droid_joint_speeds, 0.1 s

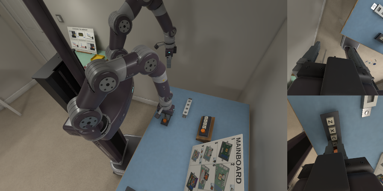R joints -43 46 36 86 -1 12 -32, 333 62 38, 1 1 -100, 97 -25 1, 17. L joints 42 23 22 107 0 28 -42, 327 427 207, 0 0 -100, 0 -100 0, 94. Torso joints 846. Base. Camera 383 -417 805, -23 63 -74, 97 19 -13

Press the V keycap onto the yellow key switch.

[-0.01, 0.10, 0.00, -0.08, -0.02, -0.02, 0.03, 1.00, 0.01, 0.01, 0.00, -0.01, 0.01, 0.01, -0.02, 0.00, -0.002, 0.000, 0.000, 0.00]
